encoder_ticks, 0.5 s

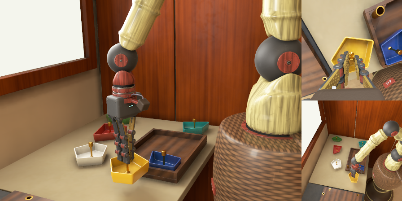R joints -2 1 41 109 0 27 44, 452 13 121, 0 0 -100, -67 -74 0, 14. Torso joints 255. Base. Camera 333 893 517, 5 -96 -26, -100 -5 -3
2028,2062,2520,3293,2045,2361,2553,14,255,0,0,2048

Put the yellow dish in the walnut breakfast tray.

2159,1954,2480,3370,2046,2434,2615,0,255,0,0,2048
